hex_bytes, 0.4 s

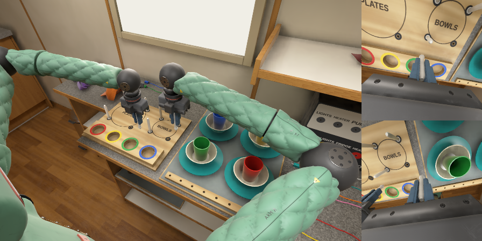R -38 582 605, 0 100 0, 87 0 -49, 11. L -206 637 670, 0 100 0, 87 0 -49, 11. Base. Camera 765, -2 69 72, 100 3 0

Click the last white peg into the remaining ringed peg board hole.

8FF531B1A800800800FFF9304318F1800800800FFF800800800
